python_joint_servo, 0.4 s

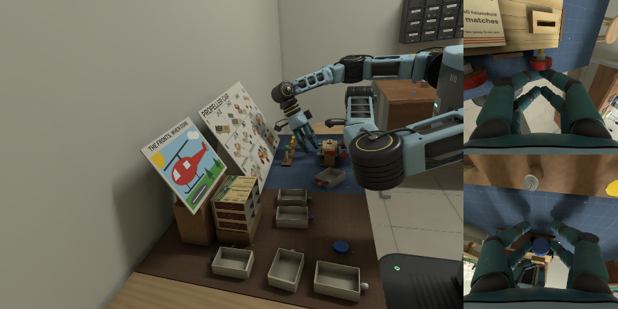R joints 92 21 -98 66 -61 97 -49, 480 -86 33, -43 15 -89, 2 -98 -17, 27, tips 19 -22 131, 19 21 131, -19 23 131, -19 -22 131. L joints 74 25 -80 120 -103 70 3, 337 -86 41, 0 -50 -87, 0 -87 50, 0, tips 18 4 131, 19 -8 131, -19 -6 131, -19 6 132. Torso joints 565. Base. Camera 407 847 450, 35 -84 -41, -94 -32 -14
right.servo_j([1.605, 0.370, -1.707, 1.145, -1.068, 1.689, -0.855])
right.gripper.move(0.027)
right.move_thumb(0.019, -0.022, 0.131)
right.move_index(0.019, 0.021, 0.131)
right.move_middle(-0.019, 0.023, 0.131)
right.move_ring(-0.019, -0.022, 0.131)
left.servo_j([1.298, 0.434, -1.401, 2.096, -1.794, 1.217, 0.059])
left.gripper.move(0.000)
left.move_thumb(0.018, 0.004, 0.131)
left.move_index(0.019, -0.008, 0.131)
left.move_middle(-0.019, -0.006, 0.131)
left.move_ring(-0.019, 0.006, 0.132)
torso.move(0.565)
base.move(0.000, 0.000, 0.000)

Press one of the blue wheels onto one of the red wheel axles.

right.servo_j([1.602, 0.354, -1.707, 1.112, -1.070, 1.696, -0.871])
right.gripper.move(0.023)
right.move_thumb(0.019, -0.021, 0.131)
right.move_middle(-0.019, 0.021, 0.131)
right.move_ring(-0.019, -0.020, 0.131)
left.move_thumb(0.018, 0.002, 0.129)
left.move_index(0.019, -0.004, 0.129)
left.move_middle(-0.019, -0.001, 0.128)
left.move_ring(-0.019, 0.001, 0.129)
